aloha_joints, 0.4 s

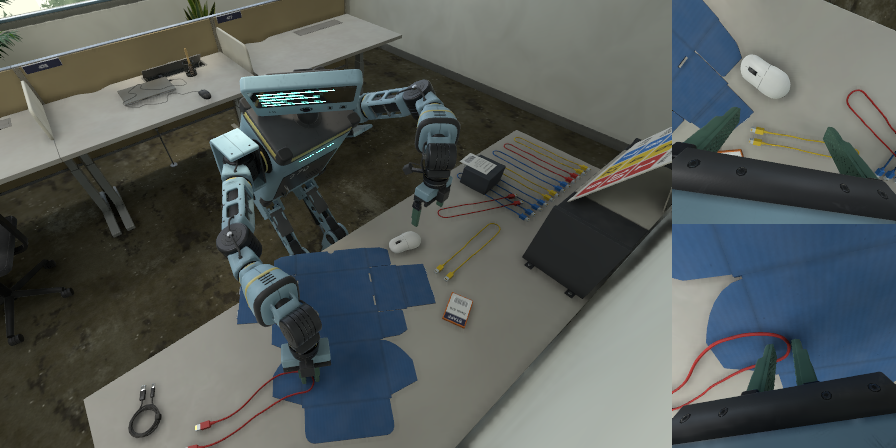R joints 119 37 -74 39 -110 87 -146, 703 -475 23, 17 -12 -98, 55 84 -1, 22. L joints 150 10 -112 63 -59 88 -133, 608 79 153, 1 0 -100, 0 100 0, 110. Torso joints 325. Base. Camera 978 -589 912, -52 42 -74, 66 75 -4
[2.621, 0.183, -1.959, 1.101, -1.027, 1.543, -2.321, 1.00, 2.077, 0.638, -1.291, 0.677, -1.916, 1.518, -2.547, 0.20, 0.325, 0.000, 0.000, 0.000]

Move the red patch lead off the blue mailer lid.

[2.621, 0.182, -1.959, 1.099, -1.027, 1.543, -2.322, 1.00, 2.065, 0.636, -1.291, 0.673, -1.915, 1.505, -2.547, 0.19, 0.325, 0.000, 0.000, 0.000]
